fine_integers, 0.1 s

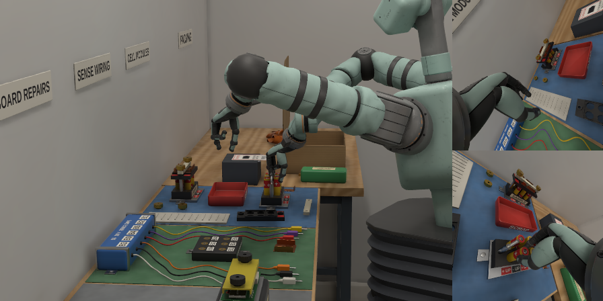R 526 -9 78, 1 0 -100, 98 -19 1, 6, tips 13 26 104, 13 51 105, 5 38 53. L 542 201 201, 0 0 -100, -100 -1 0, 16, tips 12 -19 104, 13 -59 105, 5 -36 62. Base. Camera -609 1670 588, 60 -77 -21, -79 -61 -2
52627,-853,7752,24192,19974,79,620,1273,2577,10408,1317,5127,10499,535,3787,5303,54163,20070,20127,-22259,22145,12,1607,1226,-1918,10402,1300,-5942,10494,537,-3629,6223,0,0,0

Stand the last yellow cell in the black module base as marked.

52627,-799,7661,24195,19979,93,0,1379,3494,10119,1463,4220,10195,534,3789,5293,54141,20070,20143,-22260,22145,14,1627,1250,-1983,10405,1295,-5850,10489,535,-3636,6242,1,-1,-3
